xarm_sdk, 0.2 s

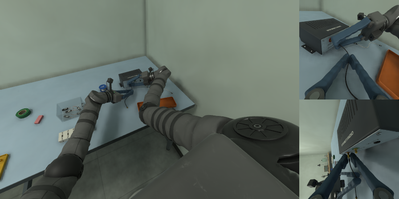R 712 -293 47, 59 70 -40, -5 -46 -89, 7. L 651 -268 27, 21 -89 -41, -95 -29 14, 0. Camera 87 -45 577, 57 -38 -73, -56 -83 0
right.set_servo_cartesian([712.3, -293.1, 46.8, -114.2, -13.5, -34.0])
right.set_gripper_position(51)
left.set_servo_cartesian([651.0, -268.4, 26.9, 160.9, -64.6, -55.6])
left.set_gripper_position(0)

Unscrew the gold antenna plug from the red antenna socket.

right.set_servo_cartesian([711.9, -293.1, 46.9, -121.0, -16.9, -32.2])
right.set_gripper_position(42)
left.set_servo_cartesian([650.9, -268.2, 27.1, 160.9, -64.6, -55.6])
left.set_gripper_position(2)
